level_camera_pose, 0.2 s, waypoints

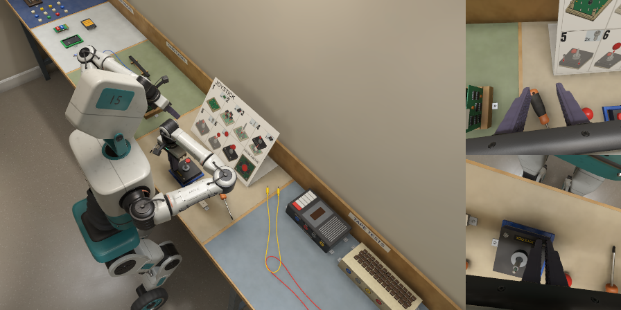R -190 1435 996, 0 100 1, -73 0 68, 8. L -210 1351 1236, 40 88 25, 68 -10 -73, 50. Base. Camera 1483, 4 80 60, 100 -5 0
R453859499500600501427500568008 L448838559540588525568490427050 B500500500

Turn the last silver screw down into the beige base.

R453859499500600501465500594000
